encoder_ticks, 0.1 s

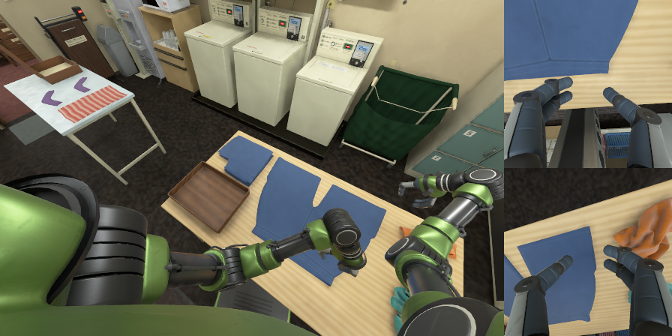R joints 39 37 70 42 -105 92, 599 -552 995, 6 -2 -100, -50 -86 -1, 45, tips 0 -31 145, 12 31 146, -12 31 146. L joints -61 15 104 34 -95 131, 275 -242 993, 0 0 -100, -50 -87 0, 45, tips 0 31 146, 12 -30 147, -12 -30 147. Torso joints 697. Base. Head 14 54. Camera 115 4 1693, 56 15 -82, 25 -97 -1
2495,2470,2842,2528,849,3089,45,0,-31,145,12,31,146,-12,31,146,1359,2217,3233,2431,971,3535,45,0,31,146,12,-30,147,-12,-30,147,697,0,0,2048,2210,2668

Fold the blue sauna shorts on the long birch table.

2496,2469,2842,2528,849,3088,45,0,-31,145,12,30,147,-12,30,147,1359,2218,3230,2431,973,3534,45,0,32,146,12,-31,147,-12,-31,147,672,0,0,2048,2212,2667
